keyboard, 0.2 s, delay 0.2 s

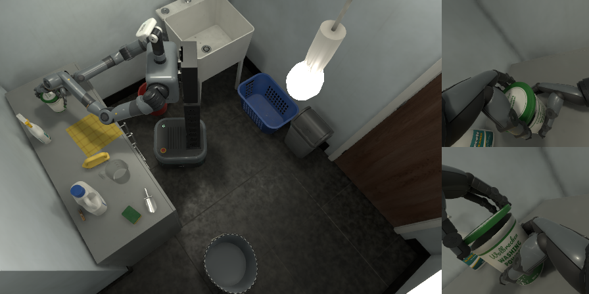R -941 1657 996, -8 26 -96, -100 -1 8, 90, tips 16 -7 123, 29 103 125, 6 96 125, -17 94 121. L -939 1571 997, -2 100 0, 98 2 -21, 96, tips 16 9 122, 30 -110 121, 6 -113 121, -18 -106 122. Base. Camera 1711, 6 92 39, 100 -7 0

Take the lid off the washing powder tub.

R> z6 thumb 0 -34 -8 index 2 20 -8 middle 0 20 -3 ring -2 15 -4 L> r12 x6 thumb 0 6 0 index 0 -3 -1 ring 0 -2 0
